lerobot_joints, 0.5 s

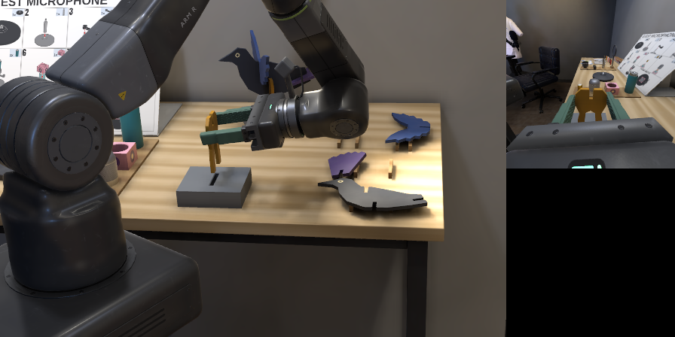R joints 4 65 78 58 102 25, 455 123 123, -48 86 -16, 86 50 12, 57. Torso joints 479. Base. Camera -458 -811 633, 67 62 -41, 66 -75 -6
{"j1.pos": 4.0, "j2.pos": 64.6, "j3.pos": 77.7, "j4.pos": 57.8, "j5.pos": 101.8, "j6.pos": 24.8, "grip.pos": 51, "t1.pos": 478.6, "forward.pos": 0.0, "left.pos": 0.0, "turn_left.pos": 0.0}

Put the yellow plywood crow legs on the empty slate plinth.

{"j1.pos": 3.7, "j2.pos": 66.4, "j3.pos": 77.2, "j4.pos": 57.3, "j5.pos": 101.9, "j6.pos": 22.7, "grip.pos": 40, "t1.pos": 478.5, "forward.pos": -0.1, "left.pos": 0.0, "turn_left.pos": 0.0}
